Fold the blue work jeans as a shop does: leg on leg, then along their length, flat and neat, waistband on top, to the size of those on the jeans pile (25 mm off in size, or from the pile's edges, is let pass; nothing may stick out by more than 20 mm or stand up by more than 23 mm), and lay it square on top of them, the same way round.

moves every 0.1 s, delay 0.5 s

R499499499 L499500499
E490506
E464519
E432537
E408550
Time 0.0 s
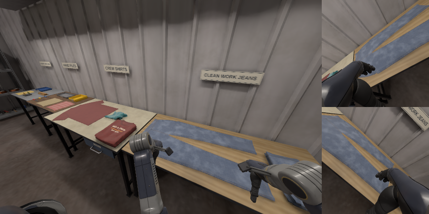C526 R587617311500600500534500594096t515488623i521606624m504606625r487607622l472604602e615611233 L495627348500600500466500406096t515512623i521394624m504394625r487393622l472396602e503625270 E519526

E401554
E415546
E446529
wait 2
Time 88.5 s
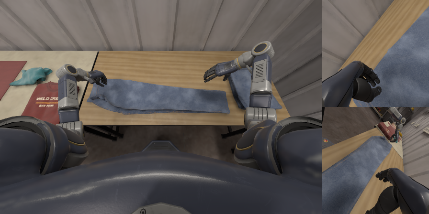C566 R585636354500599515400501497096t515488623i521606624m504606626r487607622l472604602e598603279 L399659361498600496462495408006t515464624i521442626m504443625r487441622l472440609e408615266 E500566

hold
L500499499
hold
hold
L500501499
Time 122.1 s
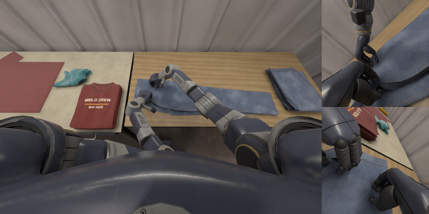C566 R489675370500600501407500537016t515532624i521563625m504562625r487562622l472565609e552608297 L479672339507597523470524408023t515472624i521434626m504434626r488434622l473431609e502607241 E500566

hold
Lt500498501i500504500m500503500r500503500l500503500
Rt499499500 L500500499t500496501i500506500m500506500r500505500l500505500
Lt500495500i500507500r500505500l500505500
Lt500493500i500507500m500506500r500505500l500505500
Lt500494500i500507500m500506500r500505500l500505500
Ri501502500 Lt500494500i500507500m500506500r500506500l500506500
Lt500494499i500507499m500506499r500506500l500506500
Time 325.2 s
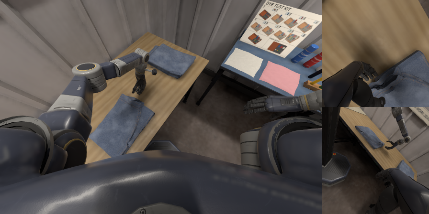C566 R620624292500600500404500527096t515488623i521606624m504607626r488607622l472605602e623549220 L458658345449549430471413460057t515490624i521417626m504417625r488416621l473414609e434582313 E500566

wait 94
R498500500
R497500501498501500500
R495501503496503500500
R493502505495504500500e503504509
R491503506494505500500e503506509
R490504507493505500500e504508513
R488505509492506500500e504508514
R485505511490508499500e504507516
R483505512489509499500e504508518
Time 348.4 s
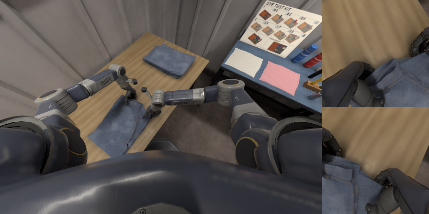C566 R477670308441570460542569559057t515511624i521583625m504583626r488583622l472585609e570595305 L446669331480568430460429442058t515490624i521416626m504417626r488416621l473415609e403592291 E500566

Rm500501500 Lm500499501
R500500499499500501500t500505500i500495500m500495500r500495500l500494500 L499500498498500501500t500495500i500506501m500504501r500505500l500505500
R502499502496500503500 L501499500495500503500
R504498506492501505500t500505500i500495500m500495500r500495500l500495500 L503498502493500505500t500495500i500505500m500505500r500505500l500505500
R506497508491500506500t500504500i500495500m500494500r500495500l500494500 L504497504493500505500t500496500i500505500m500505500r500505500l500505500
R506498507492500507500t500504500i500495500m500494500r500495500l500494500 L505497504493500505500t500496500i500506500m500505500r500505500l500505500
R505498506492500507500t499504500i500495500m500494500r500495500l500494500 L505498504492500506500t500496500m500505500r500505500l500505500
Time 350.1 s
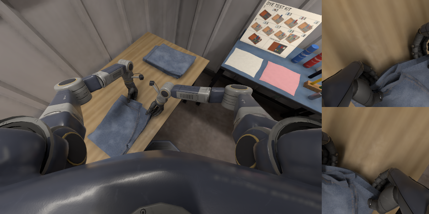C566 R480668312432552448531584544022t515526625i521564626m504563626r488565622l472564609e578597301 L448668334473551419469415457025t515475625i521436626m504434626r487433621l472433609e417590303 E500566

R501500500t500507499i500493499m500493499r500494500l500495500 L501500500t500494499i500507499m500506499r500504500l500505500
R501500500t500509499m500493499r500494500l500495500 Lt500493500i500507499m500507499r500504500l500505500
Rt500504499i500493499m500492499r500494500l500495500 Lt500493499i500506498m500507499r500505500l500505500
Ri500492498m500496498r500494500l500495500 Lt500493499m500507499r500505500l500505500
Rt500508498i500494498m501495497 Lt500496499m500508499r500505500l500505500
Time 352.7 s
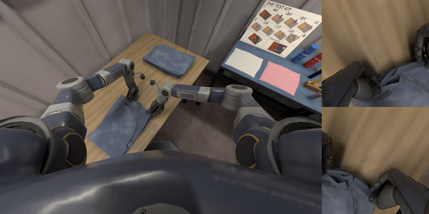C566 R481669313432552448531584544006t516532626i522553626m504553627r488547622l472549609e578597300 L449668335473551419469415457001t515464625i521449626m503448627r487452622l472450609e419590304 E500566

R500491499 L504499505502500498500t500501500r501497499
R500491499500500499500 L503498503502500499500
R500491499501500499500t501524492 L502499501503500499500l500499500
R499490499502500499500 L502499500503500498500
R500489499503500498500 L502499500
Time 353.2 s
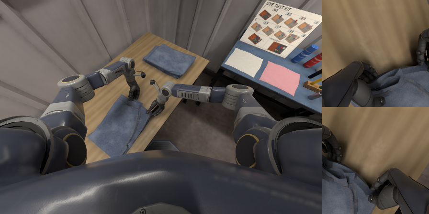C566 R481667313432552448531584544006t516532626i522553626m504553627r488547622l472549609e578596301 L451667339474555420467418454061t515491624i521416625m504415625r487416622l472414610e420588305 E500566

R500490499503500498500 L501499500501500499500
R499490499503500498500 L501499499502500499500
R499490500503500498500e498491507 L501500499502500499500
R499490500503500498500e498490507 L501500499501500499500
R499490499502500498500 L500499499501500499500
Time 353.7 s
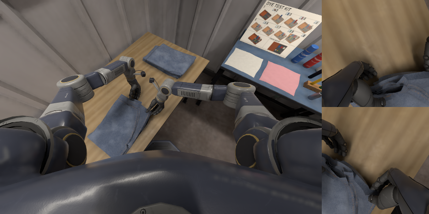C566 R481662313433554449533583546006t516532626i522553626m504553628r488547622l472549609e579594302 L453667341476559423465421450063t515492624i521414626m504414625r488414622l473412609e419588305 E500566

R500490499502500498500 L500499499502500499500
R500490499503500499500 L500500498502500499500
R499489500503500499500 L500500498502500499500
R499489500503500498500 L500499498502500499500
R499490499503500498500 L500499498502500499500
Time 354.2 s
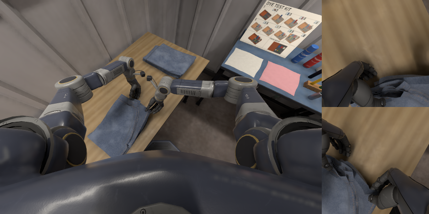C566 R480657313436560452536579550006t516532626i522553626m504553628r488547622l472549609e578589306 L453667341477561424463423449063t515492624i521414626m504414625r488414622l473412609e417589304 E500566

R499491499503500498500 L499500497
R499492499 L500500497501500499500
R499493499501500499500 L500499498
R500495499 L500499498501500499500
R501497499501500500500
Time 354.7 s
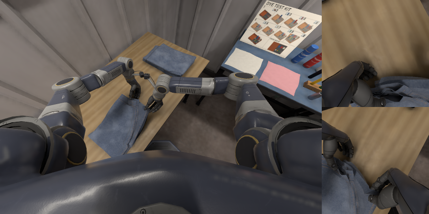C566 R479652314438565455539574554006t516532626i522553626m504553628r488547622l472549609e576586308 L453668341478564427461425446063t515492624i521414626m504414625r488414622l473412609e414589302 E500566

hold
hold
hold
hold
hold
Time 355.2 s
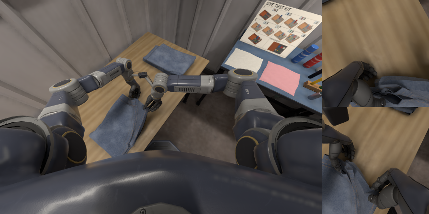C566 R478649314440567457541572556006t516533626i522553626m504553628r488547622l472549609e575585309 L453668340480566428460427444063t515492624i521414626m504414625r488414622l473412609e413590301 E500566

L501499499
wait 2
L501498498499500501500t500509500i500492500m500491500r500491500l500495498
L502496498t500515500i500483499m500483500r500487500l500488495
L502496497499500502500t500518499i500485499m500482500r500484500l500488495
L502496497498500502500l500491496
L502497497498500501500i500496499m500489499r500491499
L502498497498500501500i500497499m500491499r500491498l499497498
L502498497498500501500m500491499r500490498
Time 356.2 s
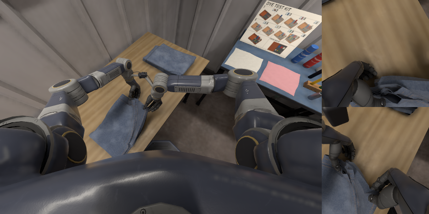C566 R478649314440567457541572556006t516533626i522553626m504553628r488547622l472549609e575585309 L453667340479565427461426445081t515500625i521405626m504405626r488406622l473406607e413589301 E500566

L502498496498500501500r500490498
L503498496498500501500m501493498r500491498
L503498496498500501500
L503497496497500501500
L502497496497501501500
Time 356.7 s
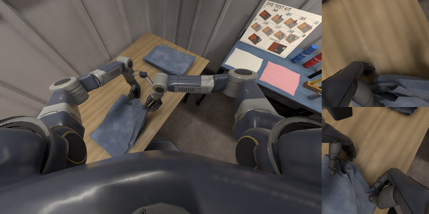C566 R478649314440567457541572556006t516533626i522553626m504553628r488547622l472549609e575585309 L453665339477562425463423447096t515512623i521395624m504395626r487396622l472396602e414588302 E500566

L501499494m500503501
L500500492m500505501r501499499
L499500490r501500500
L499500490r501501500
L498500492r500502501e496498498
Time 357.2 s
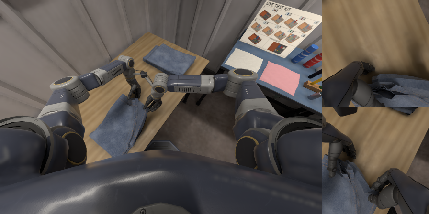C566 R478649314440567457541572556006t516533626i522553626m504553628r488547622l472549609e575585309 L454663338476559423465421450096t515512623i521395624m505388624r487389621l472396602e415588303 E500566

L497500493r500503501
L496499493
L496499493r499502500
L496499493r499502500
L497499493
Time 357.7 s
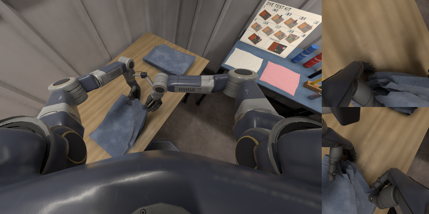C566 R478649314440567457541572556006t516533626i522553626m504553628r488547622l472549609e575585309 L453664334475559423465421450096t515512623i521395624m505393625r488389621l472396602e412588301 E500566

L497499493
L497499493
L496499493
L496499493
L496500493
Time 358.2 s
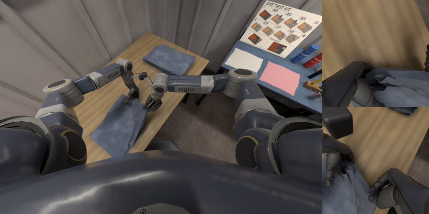C566 R478649314440567457541572556006t516533626i522553626m504553628r488547622l472549609e575585309 L451664331475559423465420451096t515512623i521394624m505393625r487393621l472396602e409588299 E500566

L497500494m499501501
L498499496
hold
Li499500500l500501501
hold
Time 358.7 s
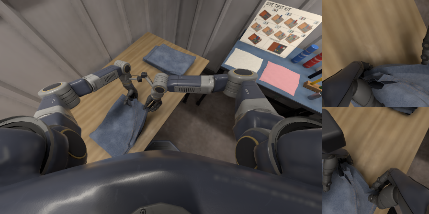C566 R478649314440567457541572556006t516533626i522553626m504553628r488547622l472549609e575585309 L449664328476559423465420450096t515512623i521394624m505393625r487393621l472395602e406589296 E500566

Li499501500l501502501
Li500503501
Li500504501
Li500504501l500501501
Li500504501
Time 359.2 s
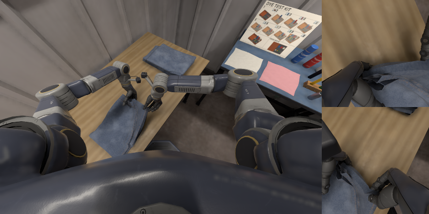C566 R478649314440567457541572556006t516533626i522553626m504553628r488547622l472549609e575585309 L448664327475559423465420451096t515512623i521394624m504394626r487393621l472395602e405589295 E500566

Li500504501l499500500
Li500504501l500500499
Li500504501
Li500504502l499497498
Li500504501
hold
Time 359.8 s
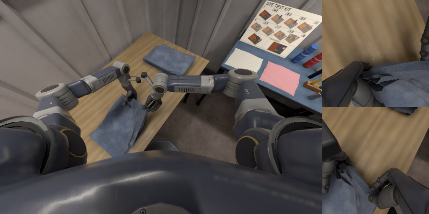C566 R478649314440567457541572556006t516533626i522553626m504553628r488547622l472549609e575585309 L448664327475559423465420451096t515512623i521400625m504394626r487393621l472398604e405589295 E500566

Li501502500l499496498
Li501496499
Li501492498
Li501489497
Li500489497
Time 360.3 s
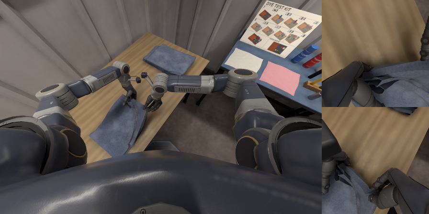C566 R478649314440567457541572556006t516533626i522553626m504553628r488547622l472549609e575585309 L448664327475559423465420451096t515512623i520407628m504394626r487393621l473399604e405589295 E500566

Li500490497
Li500492497
hold
hold
hold
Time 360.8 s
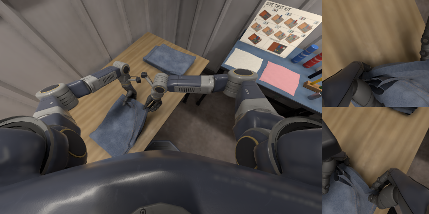C566 R478649314440567457541572556006t516533626i522553626m504553628r488547622l472549609e575585309 L448664327475559423465420451096t515512623i521399626m504394626r487393621l472396602e405589295 E500566

hold
R502501500
R502503500499500501500
R503505499498500502500 L500499500
R503507499498499502500e504503498 L499499500
R504509499498499502500e503504497 L499499500
R504510499498500502500e504506495 L499499501
R504510499498500502500e504507495 L499500501500499500500
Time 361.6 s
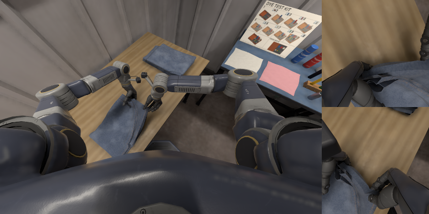C566 R478650314440567457541572556006t516533626i522553626m504553628r488547622l472549609e575585309 L448664327475559423465420451096t515512623i521394624m504394626r487393621l472395602e405589295 E500566

R503510499498500502500e503507495 L499500501i499498499
R503510498498500502500e503507495 L498499501
R504510498498500502500e502506496
R504511498498500501500 L499499500i500498499
R503511499498500501500 L499499501
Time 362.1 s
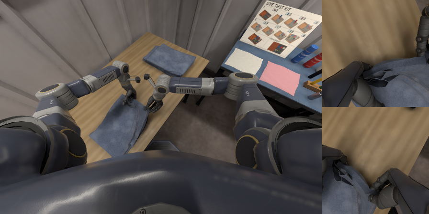C566 R480655314437563454537576553006t516533626i522553626m504553628r488547622l472549609e577588306 L447664328476559423465420451096t515512623i521394624m504394626r487393621l472395602e405589296 E500566

R503510499 L499499501
R503510499499501501500 L499499501
R503509499499501501500 L499499500i501496499
R503508498499500501500 L499499500
R502507498 Li501497499
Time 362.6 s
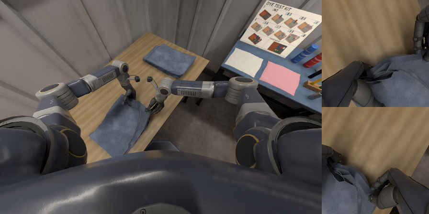C566 R481661313436559451535579550006t516533626i522553626m504553628r488547622l472549609e579592304 L446663329476559423465420451096t515512623i520395624m504394626r487393621l472395602e405589296 E500566

R501505499
L500499499
Li500502501
hold
Li500503501
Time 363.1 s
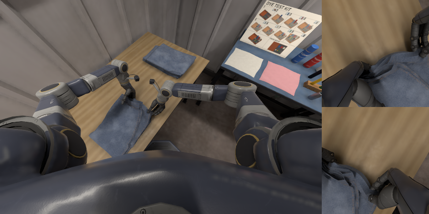C566 R483666313434557450534581548005t516533626i522553626m504553628r488547622l472549609e579595301 L445663330476558422465420451096t515512623i521392623m504394626r487393621l472395602e405588296 E500566

R501500499
R504501498
R506502498
R507502498 Li499501501
R507502498500500499500
R507502498
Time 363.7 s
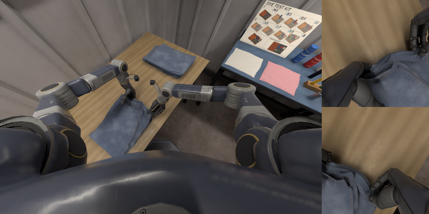C566 R483667313434557450534581548005t516532626i522553626m504553628r488547622l472549609e579595301 L445663330476558422465420451096t515512623i521394624m504394626r487393621l472395602e405588296 E500566

R507502498 Li500501500
R505501498
Li501498499
hold
Li501495498
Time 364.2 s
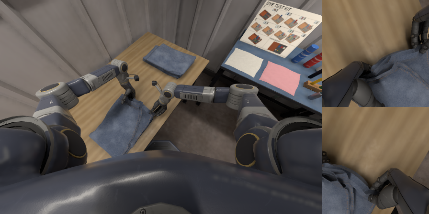C566 R486668313435557450534581548005t516533626i522553626m504553628r488547622l472549609e582595300 L445663330476559422465420451096t515512623i521396625m504394626r487393621l472395602e405588296 E500566

Li500494498
Li500493498
Li500494498
R502499499 Li500499500
Re500496502 Li500502501
hold
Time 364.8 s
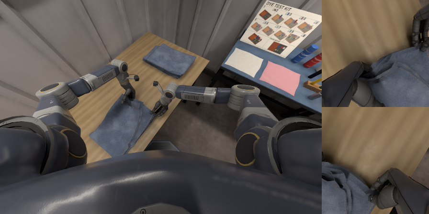C566 R487669313435557450534581548005t516533626i522553626m504553628r488547622l472549609e583596299 L445663330476559423465420451096t515512623i521397625m504394626r487393621l472395602e405588296 E500566

hold
hold
Rt501520493i498492497m500493496r499502500l499503501
Rt500505497i499505500m499507499r499510501l497513502 Li500501501
Rt499488499i500518501m500518499r499526501l499525501
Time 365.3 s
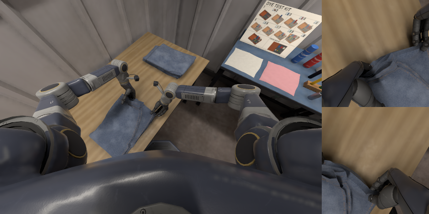C566 R488669313435557450534581548005t516533626i522553626m504553628r488547622l472549609e583595300 L445664330476558422465420451096t515512623i521393624m504394626r487393621l472395602e405589296 E500566

Rt499481499i500521499m501521499r500529501l501525499
Rt499480500i500518499m501514498r501519499
Rt499491500i500511499m500510499r501508498l502509499
Ri500504499m500505499
Ri500501500
Rt500501500r500501500
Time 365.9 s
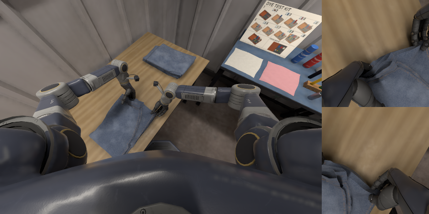C566 R488669313435557450534581548023t516528624i521565627m504566627r486566623l470568611e583595300 L445664330476559422465420451096t515512623i521394624m504394626r487393621l472395602e405589296 E500566

Li500501500
hold
hold
hold
Li500502501
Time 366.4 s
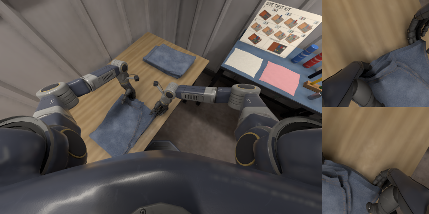C566 R488669313435557450534581548049t515515624i521579626m504579625r487579622l472581610e583595300 L445664330476558422465420451096t515512623i521395624m504394626r487393621l472395602e405589296 E500566

R501500500 Li500504501
R503499502501500500500 Li500505502
R505499504502500499500 Li500505501
R506499506 Li500505501
R507499509501500499500
R508498511502500499500 Li500503501
R508497511 Li500504501
R506497511501501500500
R503496511500503501500
R499494511500505502500
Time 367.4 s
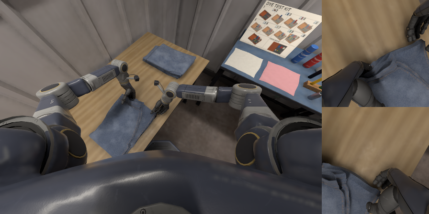C566 R490669315436559451535579550049t515515624i521579626m504579625r487579622l472581610e584594300 L445664330476559423465420450096t515512623i521401626m504394626r487393621l472395602e405589296 E500566

R495493510501507503500
R493493509501507503500e498499502
R492493508501507502500
R491494507501507502500
R489495506501507503500
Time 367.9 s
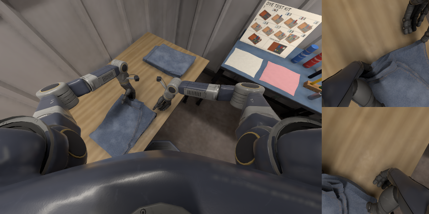C566 R492667323433559455537579549049t515515624i521579626m504579625r487579622l472581610e585593300 L445664330476559423465420450096t515512623i521404626m504394626r487393621l472395602e405589296 E500566

R489496505500507503500
R489496504500507502500 Li501502501
R488496504501507502500
R487497504501506502500
R487497503500506502500e491500505 Li500501500
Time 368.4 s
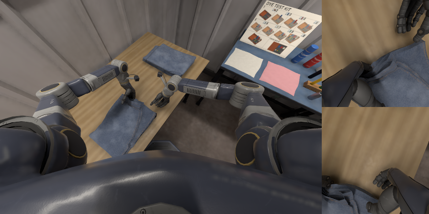C566 R488664328426557465539580546049t515515624i521579626m504579625r487579622l472581610e583594300 L445664330476559423465420450096t515512623i521404626m504394626r487393621l472395602e405589296 E500566

R487497503500506502500 Li500499500
R487498503501505502500 Li500498499
R487498502501505501500
R489498501500505501500 Li500499499
R491498501500504501500
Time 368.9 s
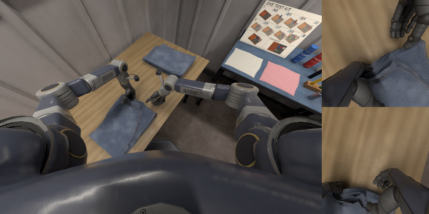C566 R480662331420554475541581541049t515515624i521579626m504579625r487579622l472581610e579595302 L445664330476559423465420450096t515512623i521404627m504394626r487393621l472395602e405589296 E500566

R493499501501503501500 Li499500500
R496499500
Li499503501
Li500503501
hold
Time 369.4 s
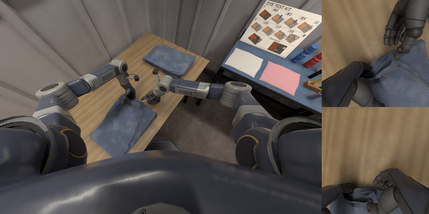C566 R473661334416552483543582537049t515515624i521579626m504579625r487579622l472581610e575596303 L445663330476559423465420450096t515512623i521401626m504394626r487393621l472395602e405588296 E500566

hold
hold
hold
hold
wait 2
Li501500500
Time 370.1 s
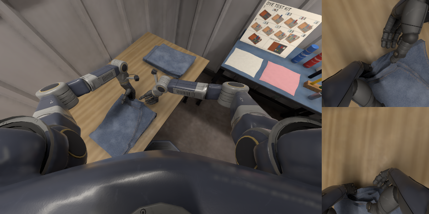C566 R472661334416551485543582537049t515515624i521579626m504579625r487579622l472581610e574596303 L445663330476559423465420450096t515512623i520403626m504394626r487393621l472395602e405588296 E500566

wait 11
Li500501500
hold
hold
hold
Li499501500
hold
Li500502501
Li500502501
hold
Li500501500
hold
Li501499500
Li501499500
hold
hold
Li500500499
Li500499500
Li500499500
hold
hold
hold
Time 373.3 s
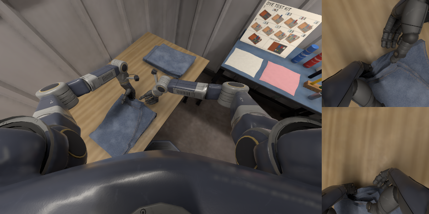C566 R472661334416551485543582537049t515515624i521579626m504579625r487579622l472581610e574596303 L445663330476559423465420450096t515512623i521402626m504394626r487393621l472395602e405588296 E500566

Li500500499
hold
Li500499500
hold
Li500502501
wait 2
Li501501500
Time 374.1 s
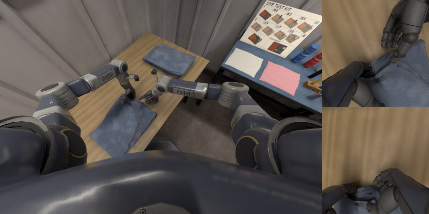C566 R472661334416551485543582537049t515515624i521579626m504579625r487579622l472581610e574596303 L445663330476559423465420451096t515512623i521400625m504394626r487393621l472395602e405588296 E500566

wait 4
Li500501500
hold
hold
Li500502501
hold
hold
Li499502500
Li499501500
hold
Li500499500
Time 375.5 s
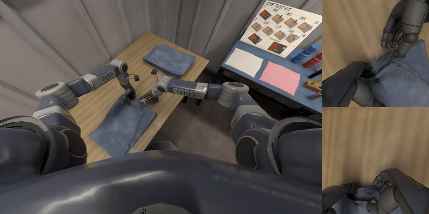C566 R472661334416551485543582537049t515515624i521579626m504579625r487579622l472581610e574596303 L445663330476559423465420450096t515512623i521402626m504394626r487393621l472395602e405588296 E500566

hold
hold
Li501501500
Li501500500
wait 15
R500500498
R499500497
R497500496
R496500495
R496501494
R496501493499500501500 Li500500499
R495501493
R495501494e495499502
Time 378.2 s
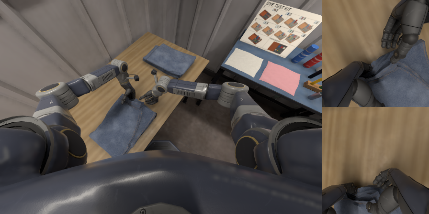C566 R471661334416551485543582537049t515515624i521579626m504579625r487579622l472581610e573596303 L445663330476559423465420450096t515512623i521401626m504394626r487393621l472395602e405588296 E500566

R496501494 Li500500501
R496501494 Li500502501
R495501493 Li500504501
R495501493
R495501493
